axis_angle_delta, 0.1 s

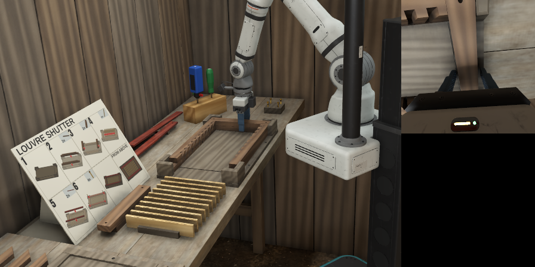R 474 122 34, 0 0 -100, 56 -83 1, 57. Base. Camera -1087 1289 769, 79 -49 -36, -55 -83 -7

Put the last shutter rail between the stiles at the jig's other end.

position: 0.0 0.1 2.8; rotation: -0.01 0.03 1.00 0.5; gripper: 4.8
base: 0.0 0.0 0.0
